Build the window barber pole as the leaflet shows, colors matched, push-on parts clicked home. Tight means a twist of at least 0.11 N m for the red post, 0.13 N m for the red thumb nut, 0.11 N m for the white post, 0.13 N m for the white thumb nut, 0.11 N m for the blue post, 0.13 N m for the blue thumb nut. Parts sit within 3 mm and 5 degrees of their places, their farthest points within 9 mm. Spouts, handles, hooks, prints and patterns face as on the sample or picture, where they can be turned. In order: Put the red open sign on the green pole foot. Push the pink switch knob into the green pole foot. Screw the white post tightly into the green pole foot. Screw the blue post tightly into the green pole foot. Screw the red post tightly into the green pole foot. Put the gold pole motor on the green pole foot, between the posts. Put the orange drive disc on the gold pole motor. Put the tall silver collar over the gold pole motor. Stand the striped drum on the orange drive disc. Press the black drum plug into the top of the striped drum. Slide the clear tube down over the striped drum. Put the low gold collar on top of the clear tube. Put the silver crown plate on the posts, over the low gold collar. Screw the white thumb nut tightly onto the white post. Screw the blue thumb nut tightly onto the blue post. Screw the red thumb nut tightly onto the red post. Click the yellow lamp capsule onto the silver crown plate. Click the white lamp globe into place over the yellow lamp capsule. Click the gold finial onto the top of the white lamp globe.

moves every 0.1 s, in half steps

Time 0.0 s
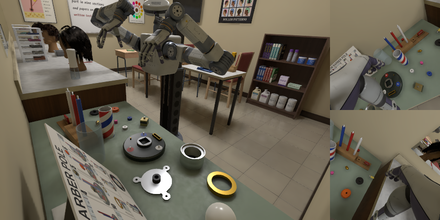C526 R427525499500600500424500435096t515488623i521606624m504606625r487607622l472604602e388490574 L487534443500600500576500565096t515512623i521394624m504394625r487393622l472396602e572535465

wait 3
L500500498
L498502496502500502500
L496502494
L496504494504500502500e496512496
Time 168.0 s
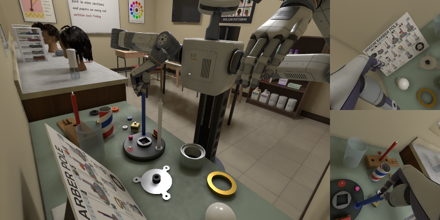C526 R478561414500600496400500499000t509547622i517553625m507545562r490543556l478542551e446515476 L553520342500600500579500561096t515512623i521394624m504394625r487393622l472396602e638519373

hold
hold
hold
hold
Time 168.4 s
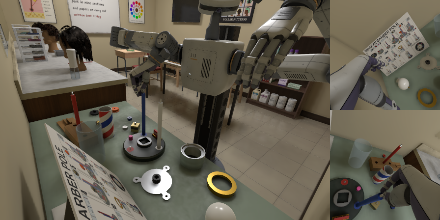C526 R478561414500600496401499486000t509546622i517553625m507545562r490543556l478542551e445513478 L553521341500600500579500561096t515512623i521394624m504394625r487393622l472396602e638519373

R502500498
Rt507505498i502491497m500499502r500500501l501499501
Rt506498500i500497499m500498504r500497503l501498503
Rt505492502i499503501m500497507r500497506l501499505
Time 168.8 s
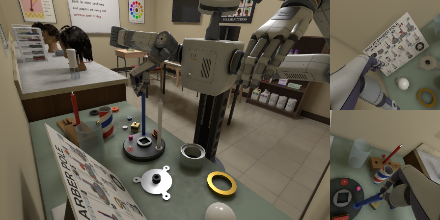C526 R478561414500600496401499486000t510545622i517553625m507544565r490541558l479541553e445513478 L553521341500600500579500561096t515512623i521394624m504394625r487393622l472396602e638519373

R502500498t505491502i499504500m500499506r500499505l501498507
Rt506490503m500500504r500500504
Rt507489503i500502500m500500503r500500502
Rt508488503m500500502r500500502l500500502
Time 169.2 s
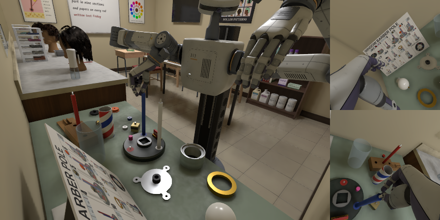C526 R477561414500600496401499486000t512543622i516557625m507543571r490540563l479539559e445513479 L553520342500600500579500561096t515512623i521394624m504394625r487393622l472396602e638519373

Rt508487503m500500502r500500502l500500501
Rt508486503m500500502r500500502
Rt509486504m500501502
Rt509485504r500500501
Rt509484504
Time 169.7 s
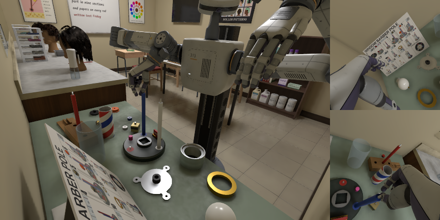C526 R477561415500600496401499486000t513540623i516557625m507544574r490540566l479539560e445513479 L552520342500600500579500561096t515512623i521394624m504394625r487393622l472396602e638519373

hold
R510500492t510484503e506488496
Rt510484503e506482498
R510500492t511484503
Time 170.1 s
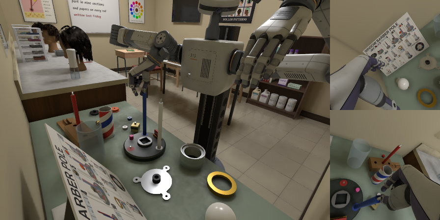C526 R477561415500600496401499486000t512535624i516557625m507544574r490540566l479539560e445512479 L553520342500600500579500561096t515512623i521394624m504394625r487393622l472396602e638519373

Rt512486503
hold
Rt514491502
R508502490500492500500t515492502
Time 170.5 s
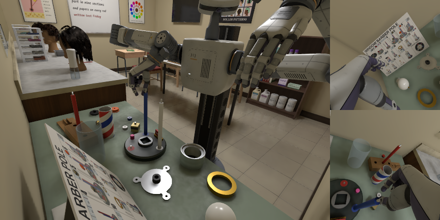C526 R477561415500600496401499485004t512532625i516557625m507544574r490540566l479539560e445511480 L553520342500600500579500561096t515512623i521394624m504394625r487393622l472396602e638519373

R510502484500470500500t515494501
R511500480500448502500t515494501
R500500498500510500500t515495501
Rt516498500
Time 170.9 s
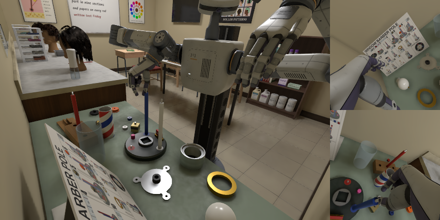C526 R477560415500600496402499478007t516528626i516557625m507544574r490540566l479539560e443512482 L553520342500600500579500561096t515512623i521394624m504394625r487393622l472396602e638519373

Rt514501500
Rt512503499
R502502492500502500500t512503499
R502502490500506500500t512504499e508486492
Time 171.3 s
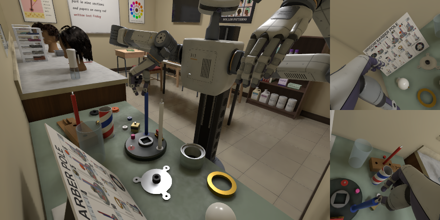C526 R477561416500600496402499482002t518533625i516557625m507544574r490540566l479539560e444512481 L553520342500600500579500561096t515512623i521394624m504394625r487393622l472396602e638519373

R504502490500520500500t510503499e518468487
R504500492500534498500e529458479
R504500492500542498500t507500500e535454475
R504500490502544498500t507498501e539452473
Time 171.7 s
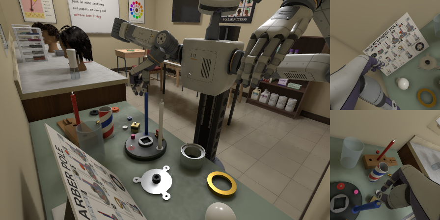C526 R477560415500600496400500504000t523539624i516557625m507544574r490540566l479539560e448505479 L553520342500600500579500561096t515512623i521394624m504394625r487393622l472396602e638519373

R504502492502544500500t503496501e541452475
R504500498502538500500t499496501e537458481
R500498502500522500500t494499500
Rt492501500
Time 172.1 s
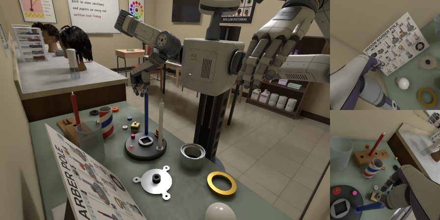C526 R477560414499600496403500525000t522535625i516557625m507544574r490540566l479539560e455497475 L553521341500600500579500561096t515512623i521394624m504394625r487393622l472396602e638519373

R498500500500502500500t492501500
Rt492501499
Rt494503499i500498500
Rt497505500i500495500
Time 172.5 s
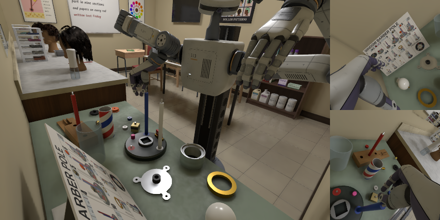C526 R477561414499600496403500526000t517538624i516557626m507544574r490540566l479539560e455497475 L553521341500600500579500561096t515512623i521394624m504394625r487393622l472396602e638519373

Rt498503500
Rt500503501i501495500
R498500498t501503499i501496499
Rt501508497i502491497m500500498r500500498l500500498
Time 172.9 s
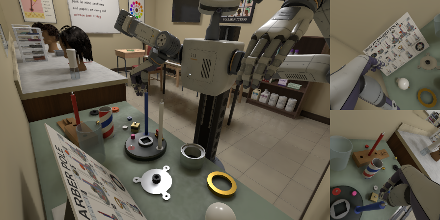C526 R477560414499600496403500525000t515541625i517553626m507544574r490540566l479539560e455497475 L553521341500600500579500561096t515512623i521394624m504394625r487393622l472396602e638519373

Rt501513495i502486495m500500497r500500497
Rt501514495i502486495m500500497r500500497l501500497
Rm500500497r500500497l501501497
Rm500500497r500500497
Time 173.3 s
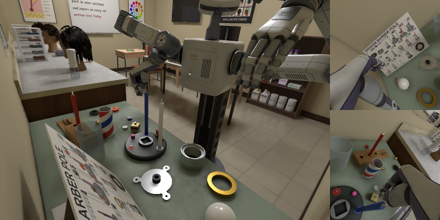C526 R477560414499600496403500525000t515542624i517551626m507544570r490540562l479540556e455497475 L553521341500600500579500561096t515512623i521394624m504394625r487393622l472396602e638519373

Rm500500497r500500497l500500498
Rm500500497r500500497l500500498
Rm500500497l500500498
Rm500500497r500501497l500501498
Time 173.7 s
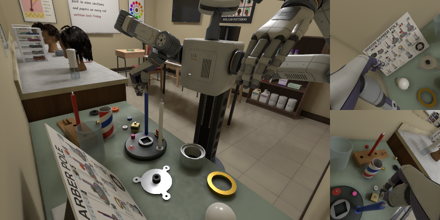C526 R477560414499600496403500525000t515542624i517551626m507544566r490540559l479540553e455497475 L553521341500600500579500561096t515512623i521394624m504394625r487393622l472396602e638519373

Rm500500497l500501498
Rl500501498
Rm500501498r500501499
Rl500501499
Rr499502499
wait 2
Rt502512496i502487495
Rt501504498i500496498m500499503r500499502l501499502
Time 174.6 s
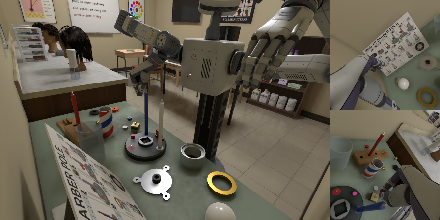C526 R477560414499600496403500525000t515542624i517551626m507545563r490543556l478542551e455497475 L553521341500600500579500561096t515512623i521394624m504394625r487393622l472396602e638519373

Rt501491500i499509500m500500506r500499503l501497504
Rt500484500i498517500m500498508r500499506l500499505
Rr500499505l500499504
Rt499485501i499510500m500499504
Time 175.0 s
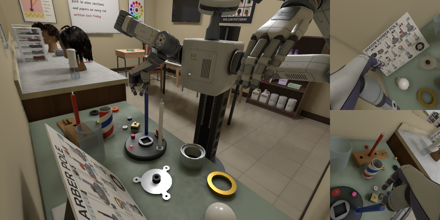C526 R476561414499600496403500526003t516536623i515565625m507543571r490541562l478540556e454497475 L553521341500600500579500561096t515512623i521394624m504394625r487393622l472396602e638519373

Rt499485501r500500502l500500502
Rt499485501m499500502r500500502
Rt499483501m499501502r500500502l501500502
Rt498482502r500500502
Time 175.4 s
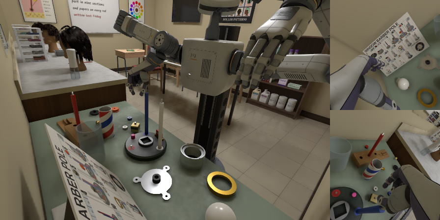C526 R476560414500600496403501526008t517532623i515568625m506543573r490541564l478540558e454497475 L552521341500600500579500561096t515512623i521394624m504394625r487393622l472396602e638519373

Rt496483502
Rr500499501l500499501
R510496502t494485501r500499501
R510476502t493485501e514470506
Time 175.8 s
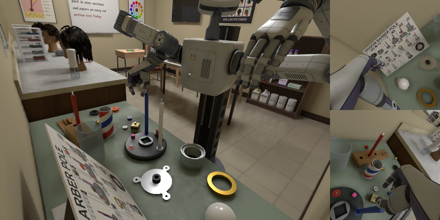C526 R476560414499600496404500526015t519526624i515569625m506544574r490540566l478539560e454497475 L552521341500600500579500561096t515512623i521394624m504394625r487393622l472396602e638519373

R502454500500496500500t492486501e522446517
R478442499500490500500t491488501e511446532
R444446498502482500500t493496500e491468544
R408470493502476500500t499506500e469496551
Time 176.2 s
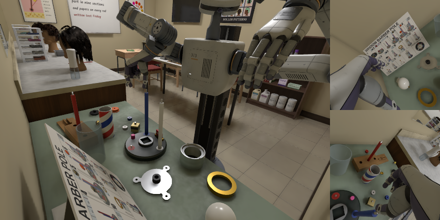C526 R472550414500600497402500520028t511513625i515569625m506544574r490540566l478539560e456488481 L554520341500600500579500561096t515512623i521394624m504394625r487393622l472396602e638519373

R388490487502472500500t503511500e459514553
R380500485502470500500t504510500e457522551
R384498485500470500500e461522549
R386498487500468500500t502503499e465524545
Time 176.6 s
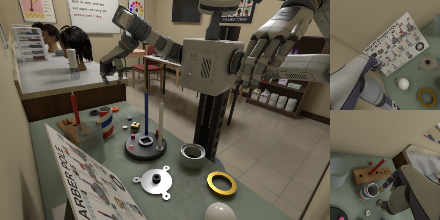C526 R449549411501600498400501500017t514524625i515569625m506544574r490540566l478539560e448492491 L553521341500600500579500561096t515512623i521394624m504394625r487393622l472396602e638519373

R384500487500468502500e469526541
R382500487502470502500t500501500e473528535
R384500487502470502500e477526527
R392502487500472500500e481526519
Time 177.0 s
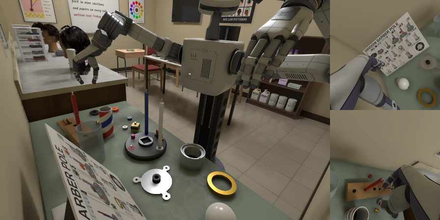C526 R425549409501600500402501478016t515525624i515569625m506544574r490540566l478539560e442497498 L553521341500600500579500561096t515512623i521394624m504394625r487393622l472396602e638519373

R410506490500476500500
R444518492500486500500
R476524495498492502500
R494518498
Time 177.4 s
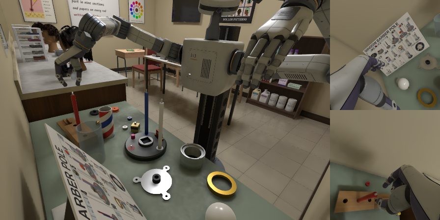C526 R412552407501600501406501467016t515525625i515569625m506544574r490540566l478539560e440502499 L553521341500600500579500561096t515512623i521394624m504394625r487393622l472396602e638519373

R498506500
hold
hold
R500516498
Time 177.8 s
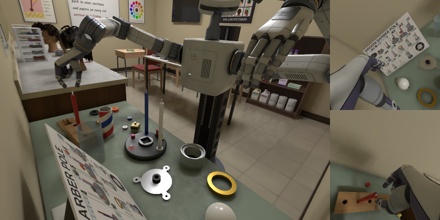C526 R412553407500600500406500466016t515525625i515569625m506544574r490540566l478539560e440502499 L553521341500600500579500561096t515512623i521394624m504394625r487393622l472396602e638519373

R500532498
R500546498
R500546498
R500540500
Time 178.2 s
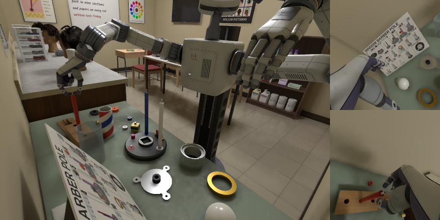C526 R412561407500600500406500466016t515525625i515569625m506544574r490540566l478539560e438506499 L553521341500600500579500561096t515512623i521394624m504394625r487393622l472396602e638519373

R500530500
R500518500e500500498
hold
hold
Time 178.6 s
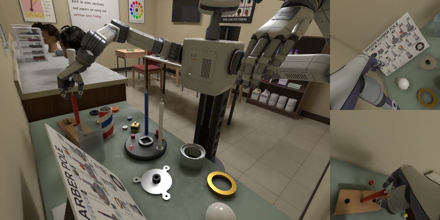C526 R412564407500600500406500466016t515525625i515569625m506544574r490540566l478539560e438506499 L553521341500600500579500561096t515512623i521394624m504394625r487393622l472396602e638519373

hold
Rt500506500i500495500
hold
Rt500506500i500495500
Rt500505500i500494500
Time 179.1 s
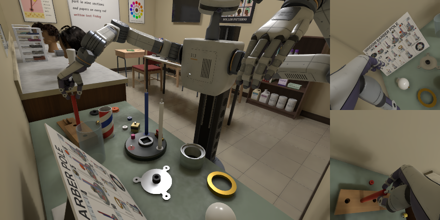C526 R412564407500600500406500466008t515531625i515564626m506544574r490540566l478539560e438506499 L553521341500600500579500561096t515512623i521394624m504394625r487393622l472396602e638519373

Rt500505500i500495500
Rt500505500i501494500
Rt500505498i501494498
Rt502515494i503485494m500500497r500501498l501501498
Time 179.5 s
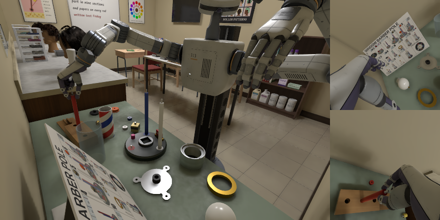C526 R412564407500600500406500466004t515533625i516561626m506544574r490540566l478539560e438506499 L553521341500600500579500561096t515512623i521394624m504394625r487393622l472396602e638519373

Rt503525489i504476489r500500497
Rt503527489i504475489m500500497r500500497l501501497
Rt503526489m500500497r500500497
Rt506525489i500475488m500500497r500500497l501500498
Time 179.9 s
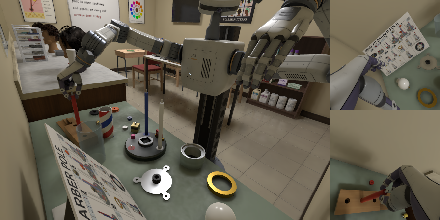C526 R412564407500600500406500466001t511535624i519558625m506544571r490540563l479540557e438506499 L553521341500600500579500561096t515512623i521394624m504394625r487393622l472396602e638519373

Rt508519494i499483493m500500497r500500497l500500498
Rt509511497i499490497m501500497r500500497l500500498
Rm501500497l500500498
Rt505513496m500500497r500501497l500501498
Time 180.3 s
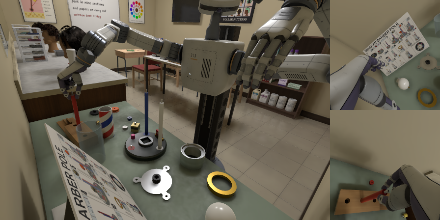C526 R412564407500600500406500466003t517534624i516560626m507544567r490540559l479540554e438506499 L553521341500600500579500561096t515512623i521394624m504394625r487393622l472396602e638519373

R500494500t501513496m500500497l500501498
R500490500t499512496i502488496m500500497r500501498l500501498
R502482500
R504480500
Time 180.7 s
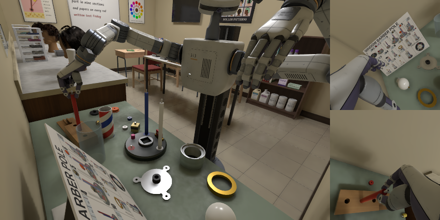C526 R412563407500600500406500466002t518535624i515560626m507544563r490541557l478541552e438506499 L553521341500600500579500561096t515512623i521394624m504394625r487393622l472396602e638519373

R508474496500498500500t499511496m500501499r500501499l500501499
R514470494500496500500t499514495i503485494
R524468491500492500500t499517494i503483493r499502499
R534468489500490500500t500520492i503481492
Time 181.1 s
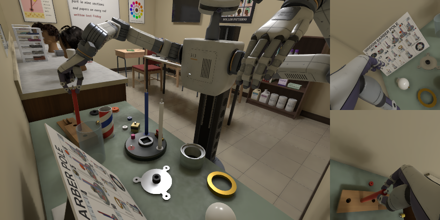C526 R415557406500600500407500464003t517534624i516559625m507545562r490542556l478542551e439504499 L553521341500600500579500561096t515512623i521394624m504394625r487393622l472396602e638519373

R548470483500484500500t501523491i504479491
R561474480500480500500t501525490i504477490
R573480474500474498500t502526489i503475488e510482488
R583486470500472498500t506524490i497475488e512482484
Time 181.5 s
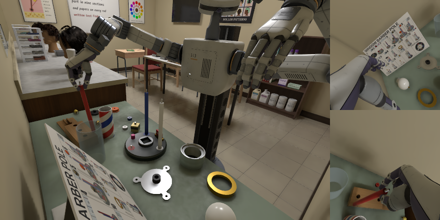C526 R426552402500600500413500451000t510537623i521559625m507545562r489543556l478542551e441501497 L553521341500600500579500561096t515512623i521394624m504394625r487393622l472396602e638519373

R591492467500470500500t511524490e513488480
R599496465500468500500t512525490i504476489e513494476
R599500465500466500500e515494472
R599502465500466500500e515496470
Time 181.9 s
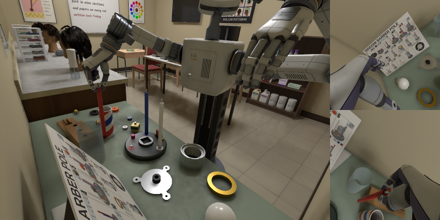C526 R446551395500600500425500433002t516534624i516559625m507545562r489543556l478542551e444499493 L553521341500600500579500561096t515512623i521394624m504394625r487393622l472396602e638519373

R593506469500468498500e515498468
R583508470500472498500
R573510474500476498500t500526489
R561510478498480500500
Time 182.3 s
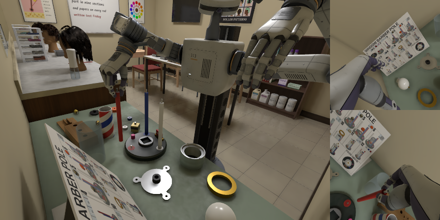C526 R461552389500600500439501421002t520535624i516559625m507545562r489543556l478542551e446499486 L553521341500600500579500561096t515512623i521394624m504394625r487393622l472396602e638519373

R546510483498484500500
R532512489500488500500
R522512493
R516508494500496500500t498526489
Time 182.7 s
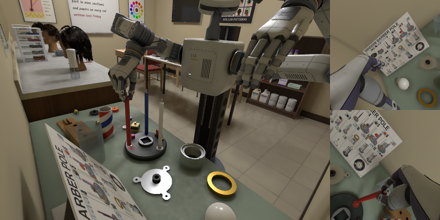C526 R471555386500600500448500415002t520535624i516559625m507545562r489543556l478542551e448500483 L553521341500600500579500561096t515512623i521394624m504394625r487393622l472396602e638519373

R508504498
R502504500
R500502500
hold
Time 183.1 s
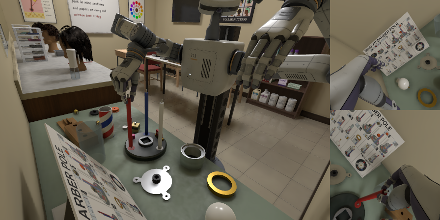C526 R472556385500600500449500414002t518535624i516559625m507545562r489543556l478542551e448501482 L553521341500600500579500561096t515512623i521394624m504394625r487393622l472396602e638519373

hold
R500500502
R500500504
R500500504
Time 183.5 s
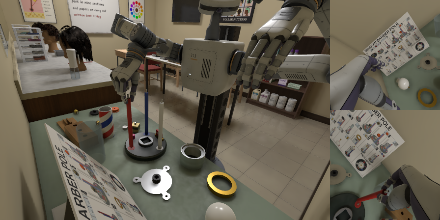C526 R472556386500600500449500414002t518535624i516559625m507545562r489543556l478542551e448501482 L553521341500600500579500561096t515512623i521394624m504394625r487393622l472396602e638519373

R500500504
R500502506502498498500t498526489i505475489
R498502506
R498502506
